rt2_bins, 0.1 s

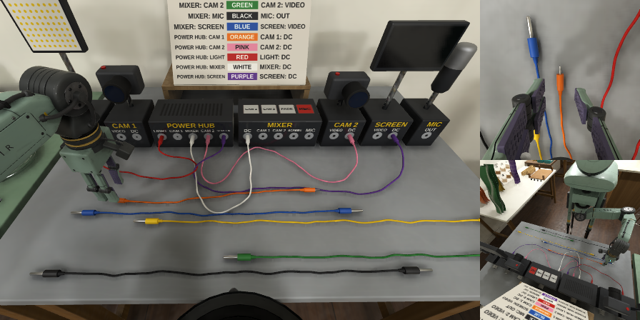R 575 298 885, 1 5 -100, 99 -10 0, 39. Base. Head 0 46. Camera 237 0 1321, 70 0 -72, 0 -100 0

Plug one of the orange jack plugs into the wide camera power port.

0 128 127 121 128 128 128 207 128 128 128 128 128
